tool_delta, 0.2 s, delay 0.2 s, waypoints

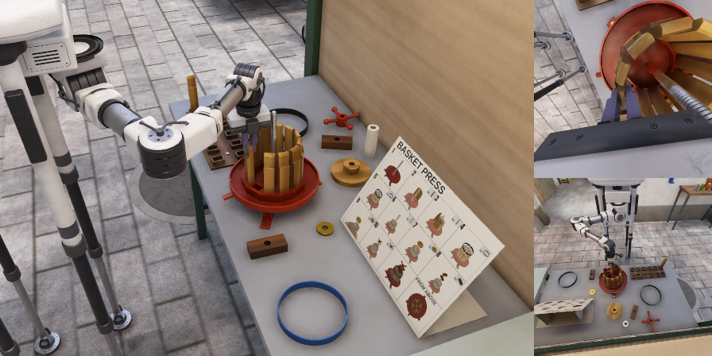R -57 862 1165, 0 100 0, 94 0 33, 11. Base. Camera 1798, -1 64 77, 100 1 0

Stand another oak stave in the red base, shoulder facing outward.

R500500500500500499519 B500500500
